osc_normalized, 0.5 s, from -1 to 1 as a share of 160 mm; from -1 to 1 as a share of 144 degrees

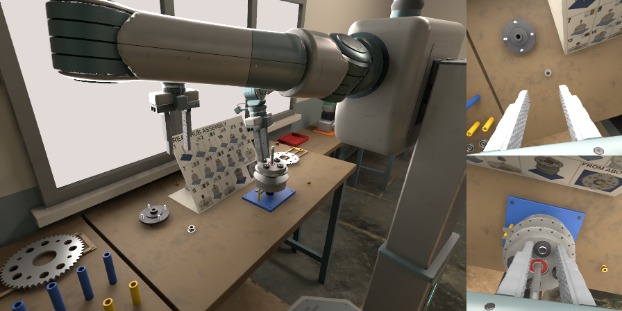R 430 58 164, -20 -4 -98, 24 -97 -1, 33. L 431 422 292, 0 0 -100, -1 -100 0, 46. Base. Camera -228 752 579, 71 -58 -40, -63 -78 1

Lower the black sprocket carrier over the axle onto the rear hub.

[0.014, -0.735, 0.265, 0.003, -0.027, -0.033, 0.48, 0.371, 0.231, -0.706, -0.001, 0.001, 0.000, 0.29, 0.000, 0.000, 0.000]
